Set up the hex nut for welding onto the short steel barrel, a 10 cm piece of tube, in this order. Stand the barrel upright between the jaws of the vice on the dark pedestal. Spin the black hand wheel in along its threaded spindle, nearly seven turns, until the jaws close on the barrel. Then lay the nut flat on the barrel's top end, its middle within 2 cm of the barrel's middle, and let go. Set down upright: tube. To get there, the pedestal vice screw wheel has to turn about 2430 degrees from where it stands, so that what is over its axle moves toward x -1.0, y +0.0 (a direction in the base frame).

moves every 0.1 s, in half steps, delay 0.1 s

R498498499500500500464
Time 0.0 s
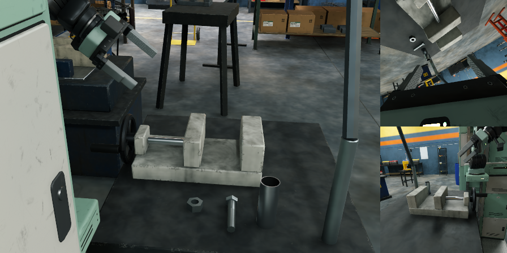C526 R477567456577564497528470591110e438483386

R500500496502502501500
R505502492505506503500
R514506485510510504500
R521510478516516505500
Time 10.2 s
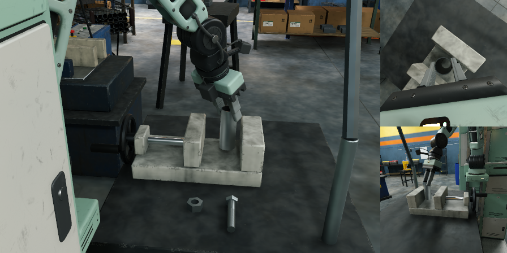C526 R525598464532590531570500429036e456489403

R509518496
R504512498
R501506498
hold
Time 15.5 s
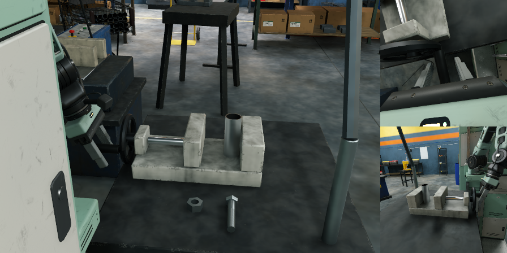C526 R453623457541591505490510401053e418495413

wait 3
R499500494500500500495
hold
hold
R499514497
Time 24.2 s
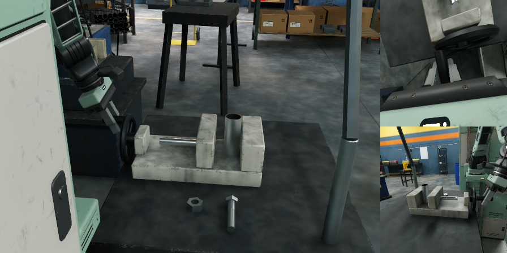C526 R455613481542591506490511401022e435497421

R490468415
R489504417
R490538423
R491572435
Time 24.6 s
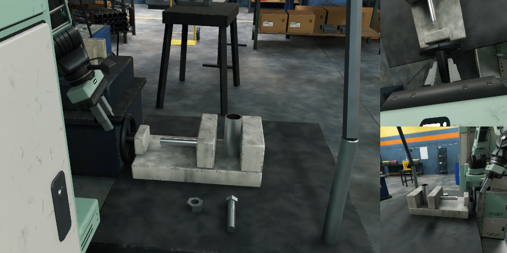C526 R454607466542591507490512401023e435489407

R494594458
R499606487
R500604514499500502504e472564600
R503592540496500502507e484568596
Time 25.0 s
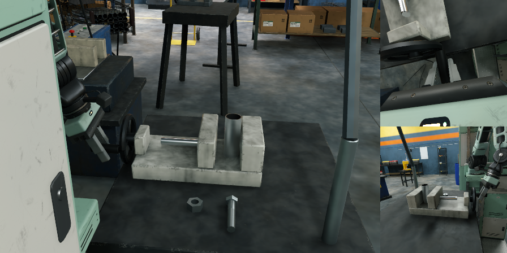C526 R453624458542590507490512401022e429494416

R505576555e496566585
R508550566e510552563
R509524575500502500505e525538547
R508488576e537516521
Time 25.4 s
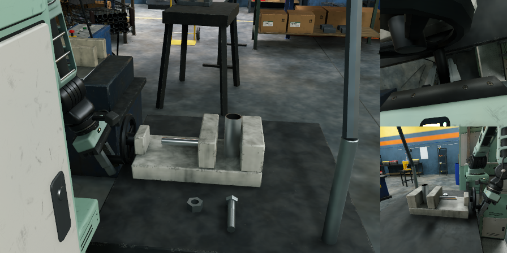C526 R454638469542591506490511401023e428506432

R507452571499500502500
R504422553
R502400530
R499394497500502500507
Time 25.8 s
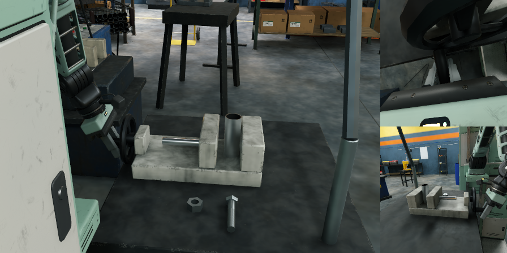C526 R455631483542591505490510401022e435506433

R496394469500502500505
R493416444
R491436428
R490468418497500501507
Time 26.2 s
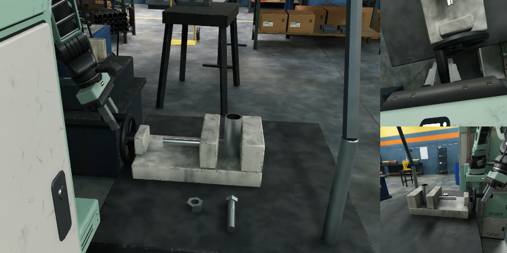C526 R455611479542591506490512401022e437495417

R488498414500500500505
R489532417
R491562433496502500507e496508517
R493586455494502501505e491526556
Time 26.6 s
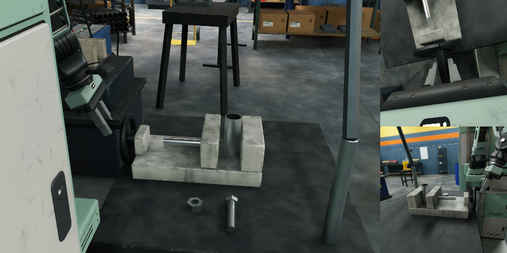C526 R453609463542591507490512401022e436489406

R497600479e479542581
R500602512e475558595
R502596534499500502507e478568598
R504576553499500502505e492564583
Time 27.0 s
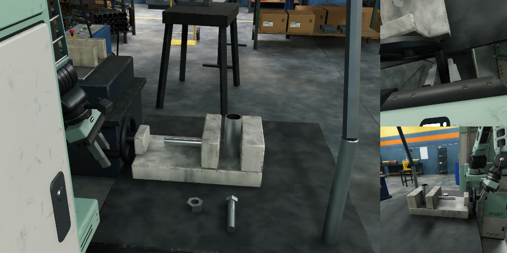C526 R453628459542591505490511401022e431497421

R506556565499500502507e508556569
R509526572501502503505
R509494579
R509456572
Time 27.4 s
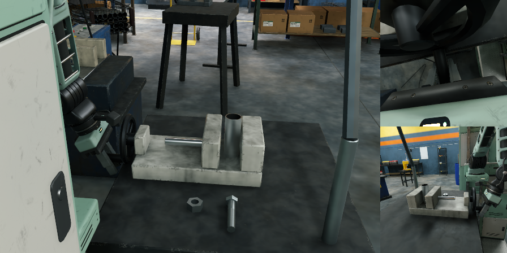C526 R454639472542591505490510401022e432508434

R506424558499500502507
R503404533499500502506
R498390506
R496394473
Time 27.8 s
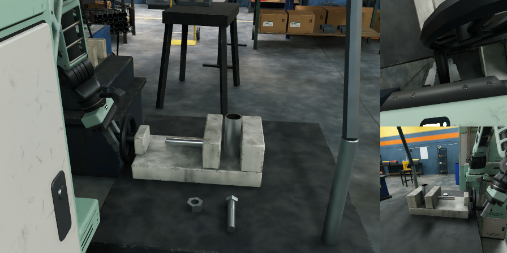C526 R455627484542591505490510401022e438504431

R493406448500502500500
R491432428
R489460420498500499504
R490496418497502501507e501478451
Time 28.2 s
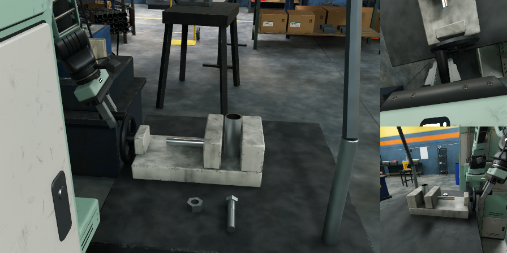C526 R455608476541591506490511401022e439492414

R489528417497502501505e499490476
R490564430e494508517
R493586451e488524549
R495600478e484542577
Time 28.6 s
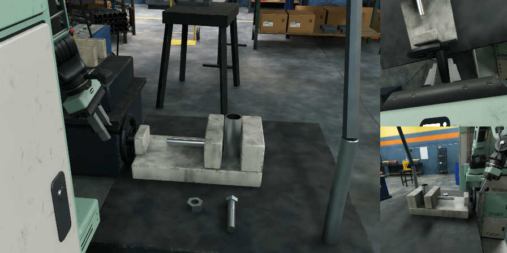C526 R453612460542591506490512401022e438489408

R500604504e479556596
R502598530e485568602
R505582548497500501490e492566590
R505558555
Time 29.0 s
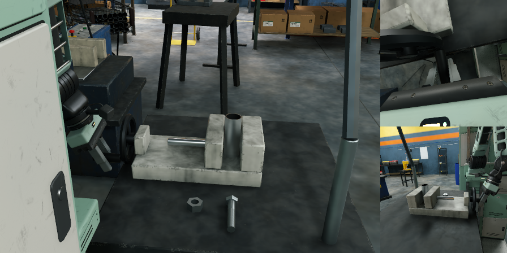C526 R453632461542591506490511401022e433500425

R505540555
R505524548
R502512537
R502508520
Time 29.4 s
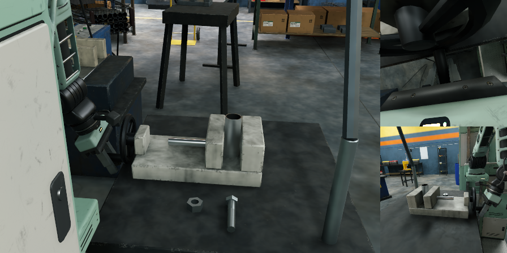C526 R454638472542590506490511401022e434507434

hold
R499506509
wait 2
R500504514
R500500522
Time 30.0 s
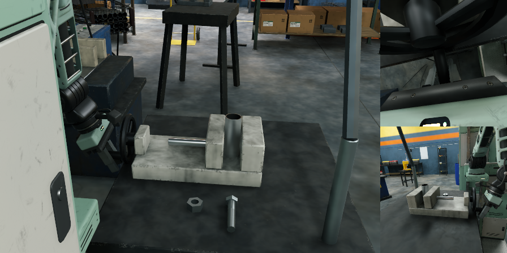C526 R454639473542590506490512401022e434508435

R502494530
R503486533
R503478533
R502472530
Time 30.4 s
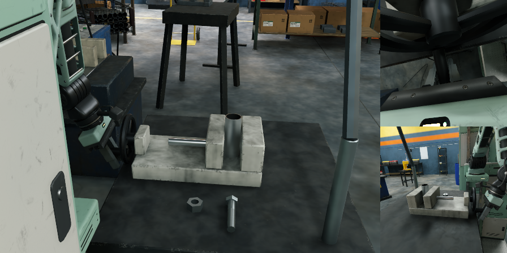C526 R455638477542590506490511401022e436509436

R501468524
R502464523
R502460520
R500456514
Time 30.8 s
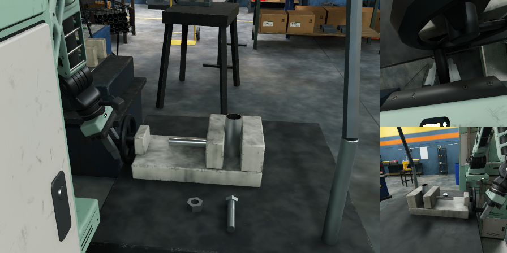C526 R455633482542591506490511401022e438507434

R499458509
R500454504e519482477
R498452499e519480474
R499454494
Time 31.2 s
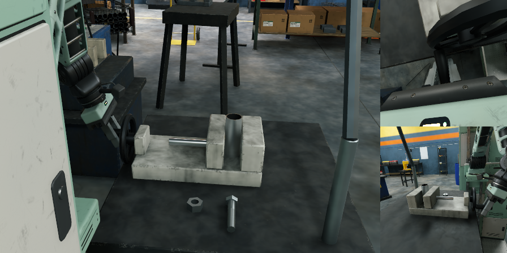C526 R455625485542591506490511401022e440504430

R498458489
R498460485
R497460479
R496460476
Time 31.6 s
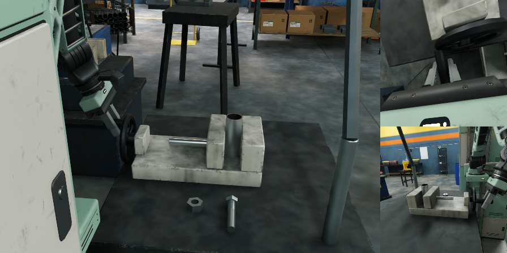C526 R455617484542591507490512401022e441499425

R497466475
R496470473
R496470469
R495472466
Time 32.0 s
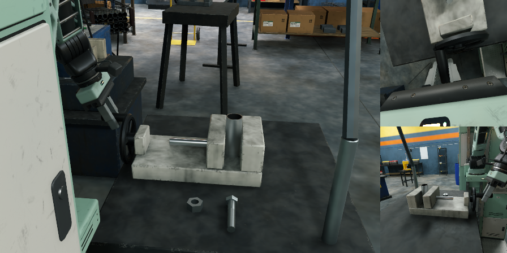C526 R455611480542591507490512401022e441495418

R496478465
R495482466
R495488463
R494492461
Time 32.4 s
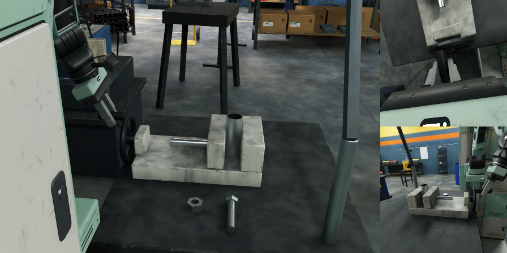C526 R454607475542591507490513401022e441492412

R495498459
R496504462
R494510468
R495514466
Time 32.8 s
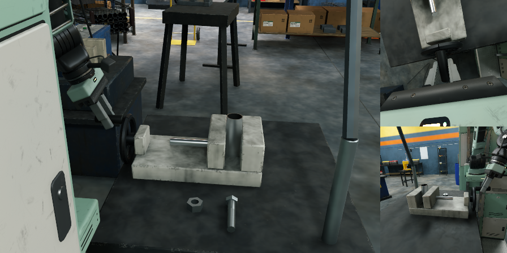C526 R454606469542591508490513401021e440489407

R497516472
R497514479
R497510486
hold
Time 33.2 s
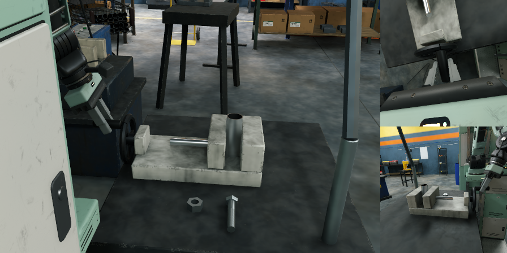C526 R453607465542590507490512401022e439489406

hold
R498506492
R498506492496500502532
hold
hold
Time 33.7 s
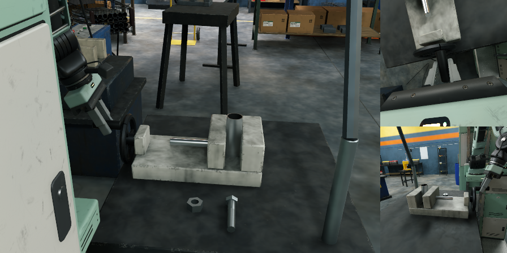C526 R453607464542591507490512401022e439489406

hold
hold
hold
hold
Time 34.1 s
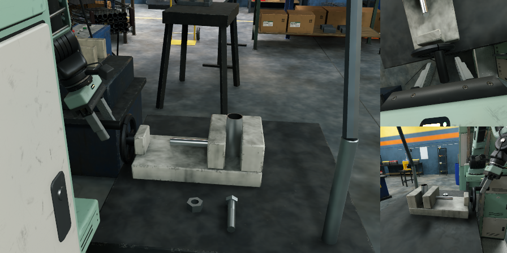C526 R453608463541591506490511401054e440489406

R496492500
R491480499
R486466496500502500500
R484456492501504503500
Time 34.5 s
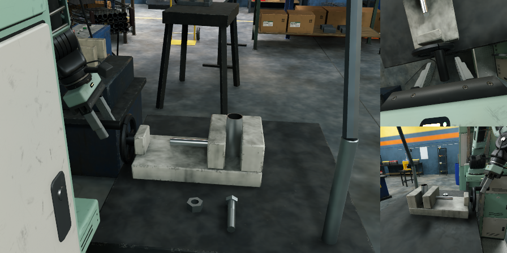C526 R453606463541591505490510401054e439489405

R495454482505506508500
R511458471506510513500
R536468459507516519500
R557480448509520523500
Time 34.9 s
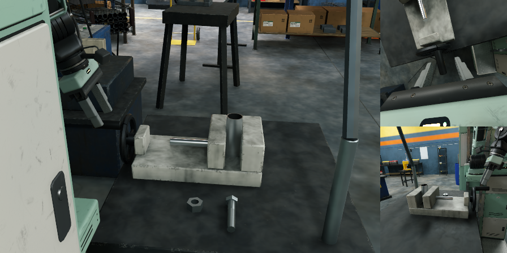C526 R452597460536593506485512402054e440485394

R569490440510520525500
R575496438510520525500
R576498440510522525500
R577498438510522525500
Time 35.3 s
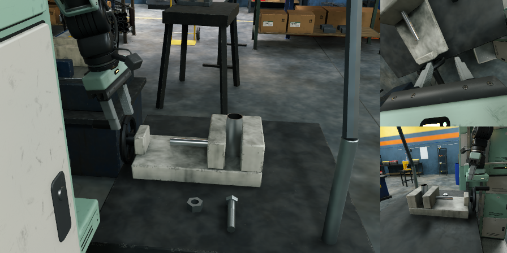C526 R466595448520598508468514406054e442482380

R576498437510520525500
R575500438508520524500
R571508444508520524500
R570518445510522525500
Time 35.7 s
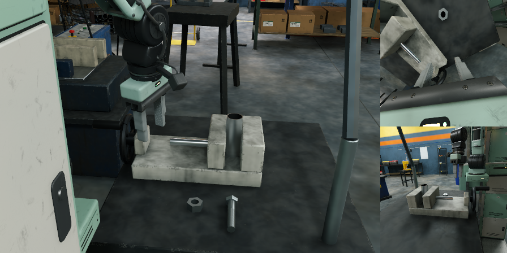C526 R483595435502599514450513414054e444482374

R564534448510522525500
R558548454510520525500
R553562458508520524500
R547566463509518523500e600532544
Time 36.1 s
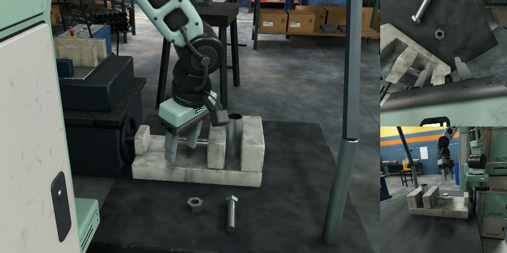C526 R498602424485596522435507425054e455484383

R533562474508514517500e592534530
R522554483506512513500
R509538494504508509500
R500522500
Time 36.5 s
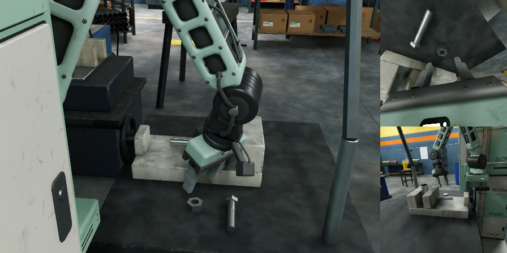C526 R506616419474592530426501433054e474491391

R497508501
hold
hold
R494508501
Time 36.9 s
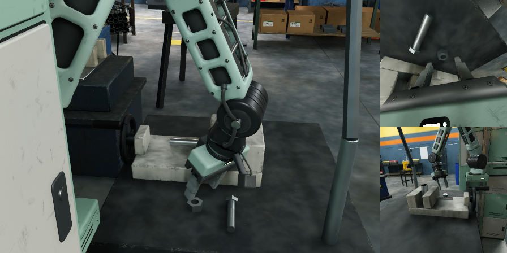C526 R507619419473591531425500434054e478493392

R491520506
R489532510500502500500
R487540513
R488538511
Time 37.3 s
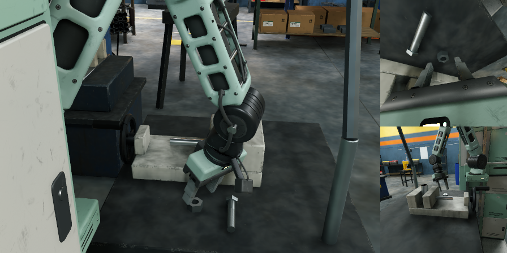C526 R506623420473591531424500434054e481495394

R492526509
R494516506
R493510503
hold
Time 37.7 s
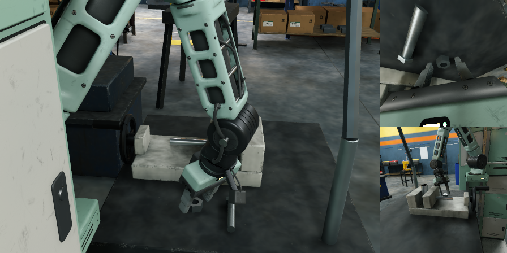C526 R504630423473591531424500435054e485498397

hold
hold
R498498499498500499460
R498498499498500499460
R498498499500500500460
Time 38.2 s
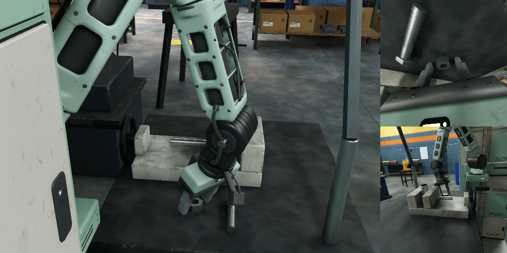C526 R504630423474592530424500435054e485498397

R498498499500500500460
R498498499500500500490
R498498499500500500490
R498498499500500500490
hold
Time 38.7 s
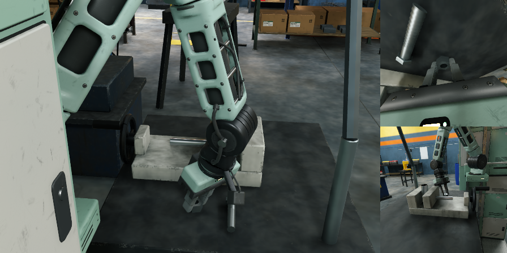C526 R504630423473592530424500435029e485498397

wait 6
R498488499
R498474499501502498500
R498452499501508498500
R500432500500514500500
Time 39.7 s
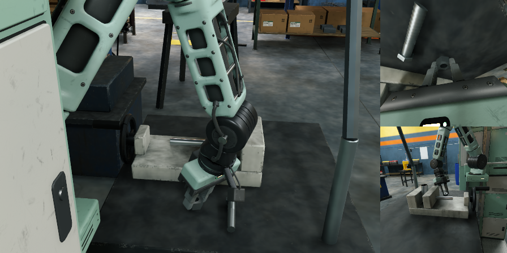C526 R504628423474592530424500435029e483497397

R502418504502524501500
R507410512502532501500
R515418529500536500500
R525430547500536500500
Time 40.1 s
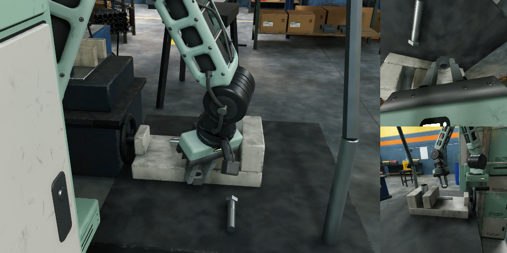C526 R505611424480591535414500449029e469488389

R536444566500536500500
R545454578500538500500
R548462585502538501500
R547464582503538499500
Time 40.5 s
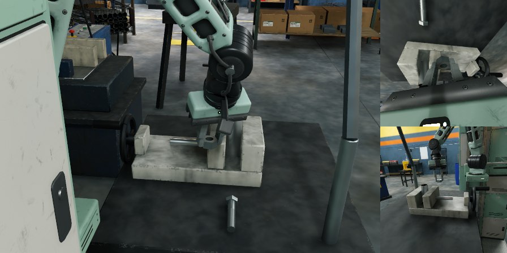C526 R512598438490592539403500475029e462486389

R547464582501538498500
R544466580501536498500
R538480567501532498500
R528492549501526498500
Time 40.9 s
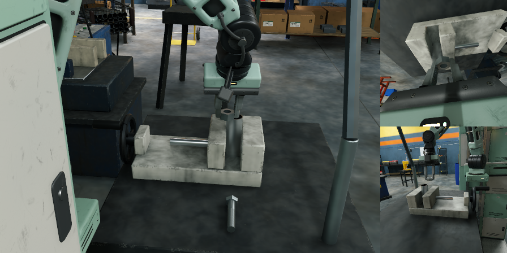C526 R523591456501592540400500503029e462488396

R515504529502516501500
R506508513
R502506501500502500500
hold
